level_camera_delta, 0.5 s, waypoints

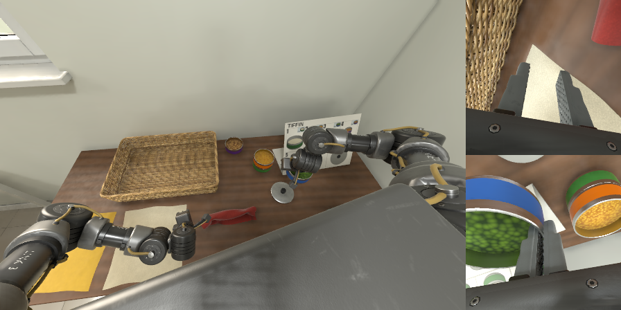R 260 642 395, 4 91 42, -99 0 11, 4. L -195 720 194, -21 79 58, 26 62 -74, 30. Base. Camera 815, 0 81 59, 100 0 0

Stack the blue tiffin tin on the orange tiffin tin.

R392497527499480500496 L500500500 B500500500
